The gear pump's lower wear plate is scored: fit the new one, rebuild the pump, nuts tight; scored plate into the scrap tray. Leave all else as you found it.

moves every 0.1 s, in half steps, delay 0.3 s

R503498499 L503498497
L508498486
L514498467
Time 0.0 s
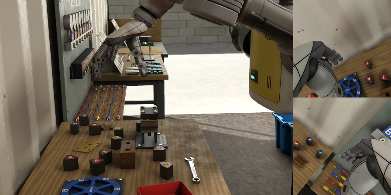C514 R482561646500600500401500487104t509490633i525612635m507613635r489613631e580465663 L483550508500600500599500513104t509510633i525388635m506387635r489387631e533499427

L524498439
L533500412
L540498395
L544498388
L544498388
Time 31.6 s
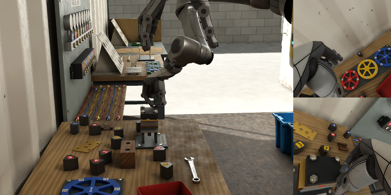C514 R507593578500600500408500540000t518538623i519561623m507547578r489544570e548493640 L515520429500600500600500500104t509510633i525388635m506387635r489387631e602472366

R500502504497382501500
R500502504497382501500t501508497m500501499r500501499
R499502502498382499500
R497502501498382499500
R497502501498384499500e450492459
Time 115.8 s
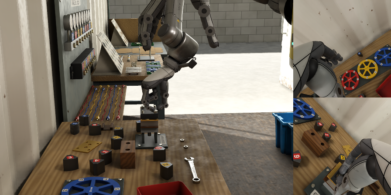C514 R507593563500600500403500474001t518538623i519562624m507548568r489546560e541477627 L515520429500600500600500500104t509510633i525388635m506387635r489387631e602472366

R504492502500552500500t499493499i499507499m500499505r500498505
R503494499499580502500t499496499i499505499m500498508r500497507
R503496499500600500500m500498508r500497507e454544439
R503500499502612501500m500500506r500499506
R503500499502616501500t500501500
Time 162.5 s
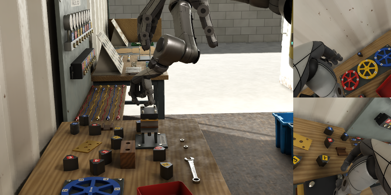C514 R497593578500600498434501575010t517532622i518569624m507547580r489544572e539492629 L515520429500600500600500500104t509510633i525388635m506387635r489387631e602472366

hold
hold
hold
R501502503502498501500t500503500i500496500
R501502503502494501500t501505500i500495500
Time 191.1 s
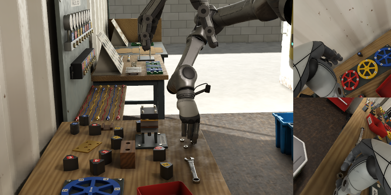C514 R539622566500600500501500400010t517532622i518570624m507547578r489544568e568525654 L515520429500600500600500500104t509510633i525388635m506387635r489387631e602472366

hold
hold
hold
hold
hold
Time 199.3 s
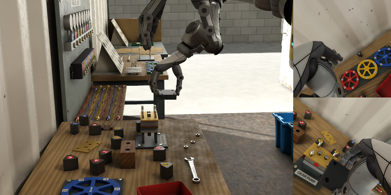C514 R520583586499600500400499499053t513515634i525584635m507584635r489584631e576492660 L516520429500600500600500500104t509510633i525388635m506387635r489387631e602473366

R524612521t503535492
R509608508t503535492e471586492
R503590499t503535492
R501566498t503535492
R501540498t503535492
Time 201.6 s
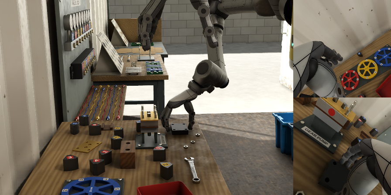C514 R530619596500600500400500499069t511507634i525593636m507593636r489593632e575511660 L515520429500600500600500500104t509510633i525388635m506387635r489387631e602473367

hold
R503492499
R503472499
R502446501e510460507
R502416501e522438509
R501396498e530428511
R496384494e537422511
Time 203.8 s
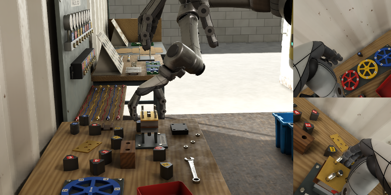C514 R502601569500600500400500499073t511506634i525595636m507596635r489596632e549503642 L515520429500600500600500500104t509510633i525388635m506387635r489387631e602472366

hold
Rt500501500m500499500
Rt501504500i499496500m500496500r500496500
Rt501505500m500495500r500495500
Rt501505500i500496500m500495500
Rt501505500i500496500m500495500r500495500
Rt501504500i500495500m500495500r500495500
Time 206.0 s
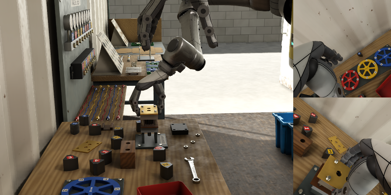C514 R502594569500600500400500499053t513515634i525584635m506585635r489585631e550499643 L515520429500600500600500500104t509510633i525388635m506387635r489387631e602472366

R515460515t502534492
R536470533t502534492
R559480556t502534492
R578490572t502534492
R581500576t502534492e593494557
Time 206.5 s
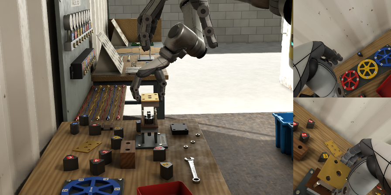C514 R504584571500600500400500499053t513515634i525584635m507585635r489585631e554491645 L515520429500600500600500500104t509510633i525388635m506387635r489387631e602472366

R575508569t502534492e582486542
R567518561t502534492e561472524
R558546553t502534492e546502520
R549576543t502534492e531544520
R529600528t502534492
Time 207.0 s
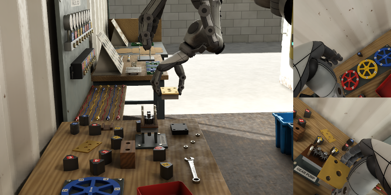C514 R522583588499600500400499499053t513515634i525584635m507585636r489585631e575488659 L515520429500600500600500500104t509510633i525388635m506387635r489387631e602472366

R512602512t502534492
R504588502t502535492
R501564498t502534492
R501540498500500500500t502534492
R504524500t502534492e482516492
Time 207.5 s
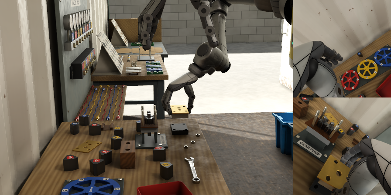C514 R531606596500600500400500499053t513515634i525584635m507585636r489585631e579498662 L515520429500600500600500500104t509510633i525388635m506387635r489387631e602472366

R505510498t502535492e485508494
Rt502535492
R500496500t502534492
Rt502534492
R502498501t501525496i499487498m500492499r500497500
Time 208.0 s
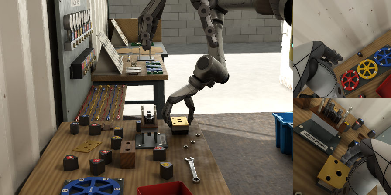C514 R531615596500600500400500499053t513515634i525584636m507585636r489585631e575506660 L515520429500600500600500500104t509510633i525388635m506387635r489387631e602473367

Rt500507500i500496500m500498500r500499500
Rt500499500i500501500m500501500r500501500
hold
Ri500501500m500501500r500501500
Rt500500499i500501500m500501500r500501500
Rt500497500i500503500m500503500r500503500
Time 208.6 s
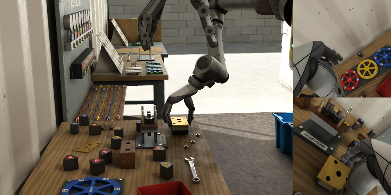C514 R530615596500600500400500499056t512513634i525585636m507586636r489586631e575506660 L515520429500600500600500500104t509510633i525388635m506387635r489387631e602473367

Rt499494500i500506500m500506500r500507500
Rt499492500i500509500m500509500r500510500
Rt499496500i500506500m500506500r500506500
Rt500499500
hold
R502496501
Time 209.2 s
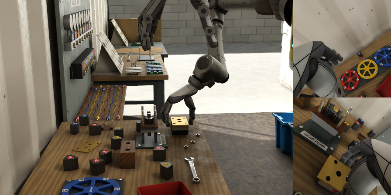C514 R531615596500600500400500499072t511506634i525594636m507594636r489595632e575506660 L515520429500600500600500500104t509510633i525388635m506387635r489387631e602473367

R502482501e511494505
R502470501e522492509
R503464499
R502466501
R501480498
R500492500
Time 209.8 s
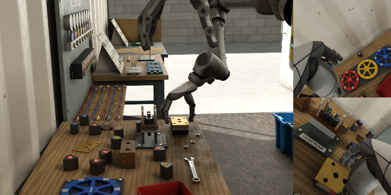C514 R531610596500600500400500499073t511506634i525595636m507595636r489596631e579504662 L515520429500600500600500500104t509510633i525388635m506387635r489387631e602473367

hold
hold
hold
Rt500498500i499503500m499493498r500498500
Rt499493501i496509501m498471486r499481495
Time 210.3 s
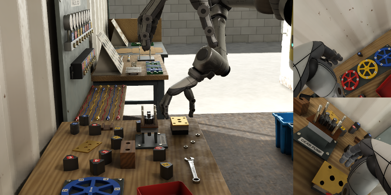C514 R530607596500600500400500499073t511506634i525595636m507595636r489596631e580503662 L515520429500600500600500500104t509510633i525388635m506387635r489387631e602473367

Rt498488500i494510500m499458467r499454474
Rt498487499i493510499m501463454r500454454
Rt499491499i495508498m502481465r505472453
Rr503492468
Rm500498493r500499485
Rm500500495
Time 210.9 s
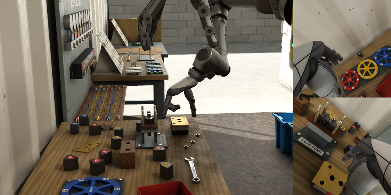C514 R530607596500600500400500499071t509491633i517610635m506548589r489545587e580503662 L515520429500600500600500500104t509510633i525388635m506387635r489387631e602473367

R503498499t501504501i500498501m500501496r499500497 Le496490500
R503494499t501508501i500495501r500500499
R502488501t502510501i500492501
R502486501t502510500i500490500
R502484501t502509500i500490500
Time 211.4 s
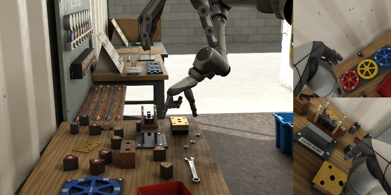C514 R531607596500600500400500499067t509494634i516609635m507547581r489543571e579502662 L515520429500600500600500500104t509510633i525388635m506387635r489387631e602472366

R502486501t502509497i500490498
R502486501t502510493i500490494
R501484498t503510490i500490491
R501482498t503510491i500491490
R502478501t502509495i500491494
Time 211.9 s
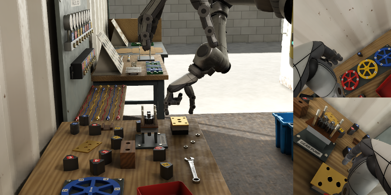C514 R531604596500600500400500499045t512509633i517593634m507547581r489543571e580500662 L515520429500600500600500500104t509510633i525388635m506387635r489387631e602472366

R502472501t502508498i501490498
R503470499i501490499
R503472499t501504500i501495500
R500472500i501495500
R501474498t501504500i501496500
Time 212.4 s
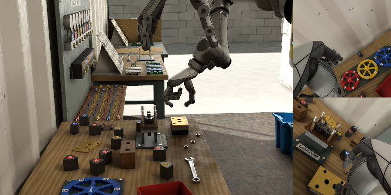C514 R530597596500600500400500499021t515524622i517575624m507547581r489543571e583496663 L515520429500600500600500500104t509510633i525388635m506387635r489387631e602472366

R498476495t501504500i500496500
R492482492t501505500
R487488486t500504499i500496499m500500499r500500499e476494490
R485494480t500502500i500499500r499500500
R481496479t500501500r499500500
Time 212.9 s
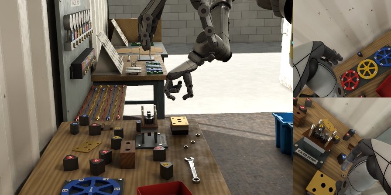C514 R529591595500600500400500499012t516530623i518570624m507547581r489543571e585493663 L515520429500600500600500500104t509510633i525388635m506387635r489387631e602472366

R481496479i500502500m500500501r500500501
R483496480i500501500
R485496480
R483496480
R481496479
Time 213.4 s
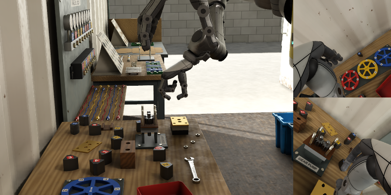C514 R524590589500600500400500499010t517532622i518569624m507547580r489543572e577493660 L515520429500600500600500500104t509510633i525388635m506387635r489387631e602472366

R481498479
R481500479
R481498479
R483498480e468498482
R481498479
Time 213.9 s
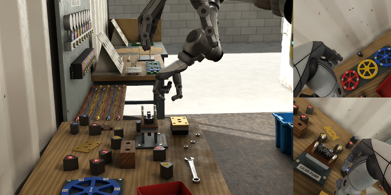C514 R519590584500600500400500499010t517532622i518569624m507547581r489543572e570495657 L515520429500600500600500500104t509510633i525388635m506387635r489387631e602472366

R476498475
R455498452
R438502436
R445516441e430514444
R463530460
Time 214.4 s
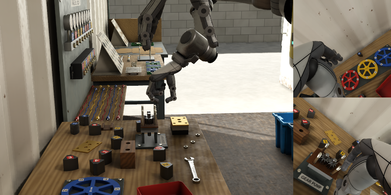C514 R511590576500600500400500499010t517532622i518569624m507547581r489543572e560495651 L515520429500600500600500500104t509510633i525388635m506387635r489387631e602472366

R484536482
R499532497
R506518502
hold
hold
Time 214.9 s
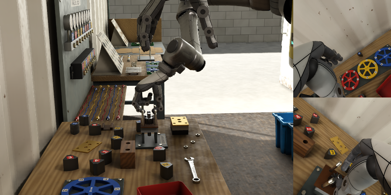C514 R502597567500600500400500499010t517532622i518569624m507547581r489543572e549500641 L515520429500600500600500500104t509510633i525388635m506387635r489387631e602472366

hold
Rt501504500i500496500
Rt501505500i500495500
Rt501505500i501495500
Rt501505500i501495500
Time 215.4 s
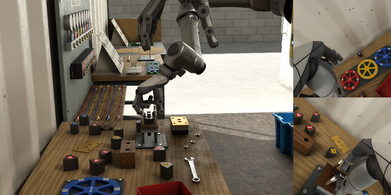C514 R502598567500600500400500499009t517533622i518569624m507547581r489543572e549502641 L515520429500600500600500500104t509510633i525388635m506387635r489387631e602472366

Rt501505500i501495500
Rt500501500i500499500
Rt500505498i500495497m500500498r500500498
Rt501510495i502490494m500500496r500500497
Rt501514494i502487493r500500497
Rt501513495m500500497r500500497
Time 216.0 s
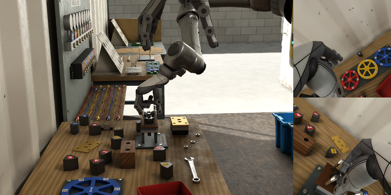C514 R502598567500600500400500499001t518538623i519563625m507547581r489543572e549502641 L515520429500600500600500500104t509510633i525388635m506387635r489387631e602472366

R502490501t501513495m500500497r500500497
R502476501t501512495m500500497r500500497
R502464501t501512495m500500497r500500497
R502456501t501512496m500500497r500501497
R504454502t501512496m500500497r500501497e506464502
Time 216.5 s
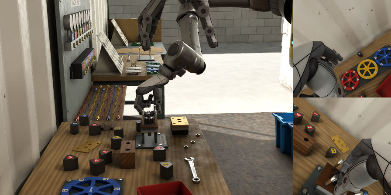C514 R502598567500600500400500499000t518540622i519562623m507547576r489544567e549502641 L515520429500600500600500500104t509510633i525388635m506387635r489387631e602472366

R502452501t501512496m500500497r500501497e506460502
R502444501t501512495m500500497e508458501
R502432501t501512495m500501497r500501498e512450503
R497430488t500512495e501450492
R491442466t500512495m500501499r500502499
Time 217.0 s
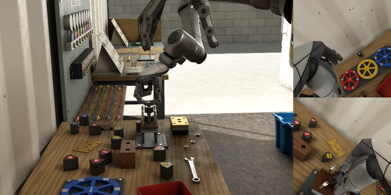C514 R502586567500600500400500499000t518540622i519562623m507547570r489545562e552492643 L515520429500600500600500501104t509510633i525388635m506387635r489387631e602472366

R477462436t500512495
R466482411t500512495e433492423
R460496396t500512496e424500404
R461500392500500500500t500512496e428504399
R463510393t500512495e434516395
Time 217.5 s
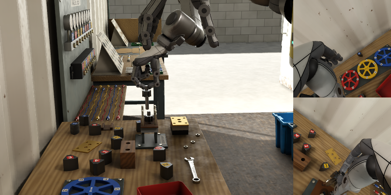C514 R499572558500600500400500499000t518540621i519562623m507548568r489547560e544484634 L515520429500600500600500500104t509510633i525388635m506387635r489387631e602472366

R465522398t500512495e442530401
R472544414t500512495e453546412
R476566435t500512495e464558428
R484572461t500512495
R494560484t500512495
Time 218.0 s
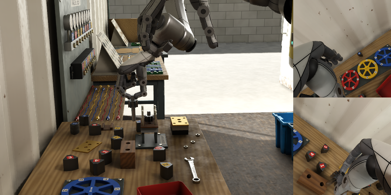C514 R488576530501600500400501499000t518540622i519562623m507548568r489547560e528489608 L515520429500600500600500500104t509510633i525388635m506387635r489387631e602472366

R500536500t500512496
R505514504t500512496
Rt500512495
Rt500512495
Rt500512495
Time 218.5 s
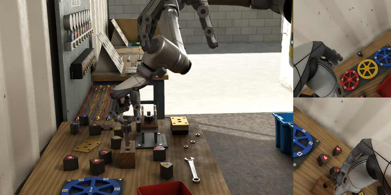C514 R485591522501600500400501499000t518540622i519562623m507548568r489547560e525499602 L515520429500600500600500500104t509510633i525388635m506387635r489387631e602471366

R501502503t500512495
R501506503t500512495
R502508501501500503500t500512495
R504506502t500512496
R504506502t500512496
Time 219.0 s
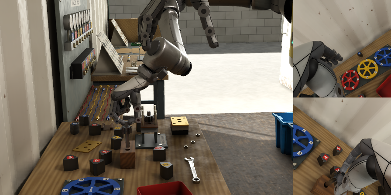C514 R485591522500600500400500499000t518540622i519562623m507548568r489547560e525500602 L515520429500600500600500500104t509510633i525388635m506387635r489387631e602471366

R504506502t500512495
R504506502t500512495
R501506503t500512495
R501508503t500512495
R502508501t500512495
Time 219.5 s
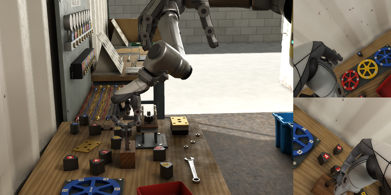C514 R485593522499600501400499499000t518540622i519562623m507548568r489547560e525502601 L515520429500600500600500500104t509510633i525388635m506387635r489387631e602471366

R504510502t500512495
R503510503t500512496e496504489
R503510503t500512496e496504489
R501508503t500512495e497508492
R502508501t500512495e498510495
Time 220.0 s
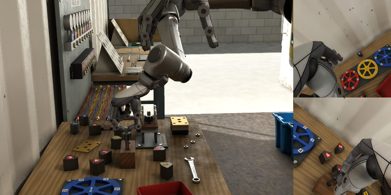C514 R485596522499600501400499499000t518540621i519562623m507548568r489547560e524504600 L515520429500600500600500500104t509510633i525388635m506387635r489387631e602471366

R502508501t500512495e499510497 Le494500499
R503508503t499512495
R503508503t499512495
R504512502t499512495
R502508501t499512495
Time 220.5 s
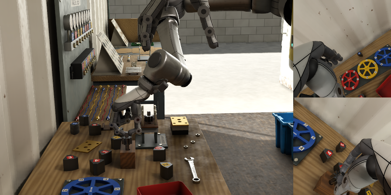C514 R485599522499600501400499499000t518540622i519562623m507548568r489547560e524506600 L515520429500600500600500501104t509510633i525388635m506387635r489387631e602472366

R502508501t499512495
R502510501t499512496
R503510503t499512496
R503510503t499512495
Rt499512495
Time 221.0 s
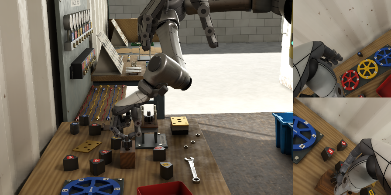C514 R485602522499600501400499499000t518540621i519562623m507548568r489547560e524508600 L515520429500600500600500500104t509510633i525388635m506387635r489387631e602472366

R502500501t499512495
Rt499512495
Rt499512495
Rt499512496
R501500503t499506499i501494498
Rt500499500i500499500
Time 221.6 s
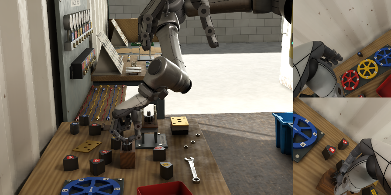C514 R485604522499600500400499499000t518539622i519562623m507548568r489547560e524510599 L515520429500600500600500500104t509510633i525388635m506387635r489387631e602472366

Ri500501500
hold
Rt500500499i500501500
Rt500499500i500502500
Rt499495500i499505500m500500501r500499501
Rt499494501i499505500m500499506r500498505
Rr500497507
Rt500498500m500500506r500498507
R503486503500494500500m500500506r500499506
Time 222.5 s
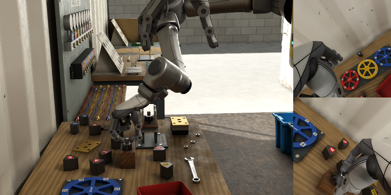C514 R485604522499600501400499499006t517535621i518567623m507548568r489546561e525510599 L515520429500600500600500500104t509510633i525388635m506387635r489387631e602472366

R502466505500486500500m500500506
R502450510500458500500m500499504e508448536
R504442515500424500500r500500501e519428558
R508448527500400500500e529426574
R513464545499390497500e533428566
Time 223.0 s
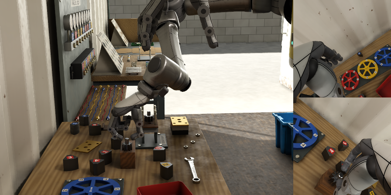C514 R485601522499600501400499494010t517532622i518569623m507547578r489544570e525507601 L515520429500600500600500500104t509510633i525388635m506387635r489387631e602472366

R520480561499386497500e527428540
R522486566498386499500
R524492571499388497500
R523494573499388497500e491458461
R525494574499386497500e490502478
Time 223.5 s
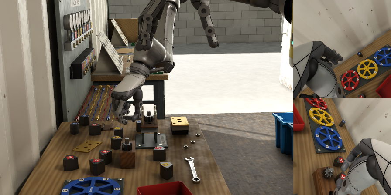C514 R487591531499600501439500421010t517532622i518569623m507547580r489544571e531489616 L515520429500600500600500500104t509510633i525388635m506387635r489387631e602472366

R530500578502386496500e489542495
R530502582504386495500e491562505
R529502584503388497500e488570502
R528502582505388498500e489552491
R529500580505388498500
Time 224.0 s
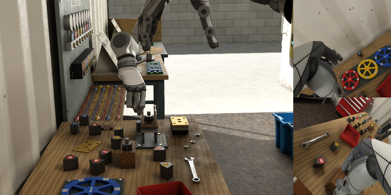C514 R494590550498600498546499411010t517532622i518569623m507547580r489544571e531486614 L515520429500600500600500500104t509510633i525388635m506387635r489387631e602472366

R525508567505400498500
R521522553503420497500
R514534532503450497500e490532483
R508540517503478499500e491546490
R504532506
